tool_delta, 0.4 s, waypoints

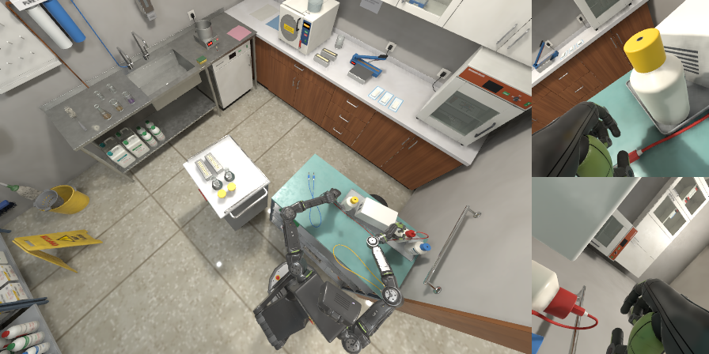R 881 1278 191, 97 -13 -22, 20 -18 96, 12, tips 18 28 106, 17 66 108, 7 43 74, -10 40 66, -21 39 60. L 518 1444 459, 7 100 -6, -70 1 -72, 11, tips 17 -28 106, 18 -66 108, 6 -43 74, -10 -40 66, -22 -39 60. Base. Camera 1513, 0 91 40, 100 -1 0

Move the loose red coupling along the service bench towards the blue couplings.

R500500500500500500499t500500500i500500500m500500500r500500499l501500499 L505503581499501500501t500500500i500500500m500500500r500500500l500500501 B500500500
